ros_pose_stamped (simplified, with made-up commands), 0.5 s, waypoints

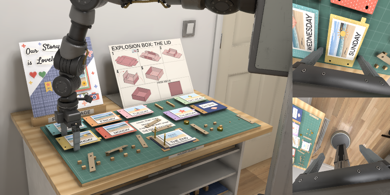R 305 -86 1318, 0 0 -100, 0 -100 0, 110. L 73 736 874, 0 0 -100, -64 -77 0, 110. Base. Camera -842 189 1448, 89 27 -37, 30 -95 3
right_pose: {position: {x: 0.3046, y: -0.0861, z: 1.3182}, orientation: {x: 1.000, y: 0.000, z: 0.000, w: 0.000}}
right_gripper: {position: 0.1100}
left_pose: {position: {x: 0.0731, y: 0.7361, z: 0.8741}, orientation: {x: -0.940, y: 0.341, z: -0.002, w: 0.000}}
left_gripper: {position: 0.1100}
base: {forward: 0.0000, left: 0.0000, turn_left: 0.000}

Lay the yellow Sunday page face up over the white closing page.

right_pose: {position: {x: 0.3043, y: -0.0865, z: 1.3180}, orientation: {x: 1.000, y: 0.000, z: 0.000, w: 0.000}}
left_pose: {position: {x: 0.0734, y: 0.7362, z: 0.8735}, orientation: {x: -0.940, y: 0.341, z: -0.002, w: 0.000}}
left_gripper: {position: 0.0880}
base: {forward: -0.0002, left: 0.0000, turn_left: 0.000}
